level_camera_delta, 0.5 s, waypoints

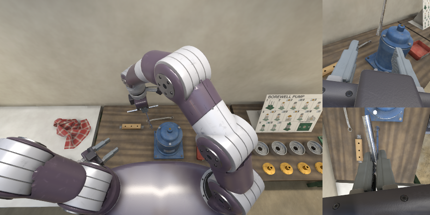R -77 614 395, 10 99 5, 22 3 -98, 9. L -235 718 252, 68 17 71, 72 1 -69, 56. Base. Camera 1062, 0 84 55, 100 0 0

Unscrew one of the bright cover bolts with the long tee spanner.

R507511510502468486491 L500500500 B500500500
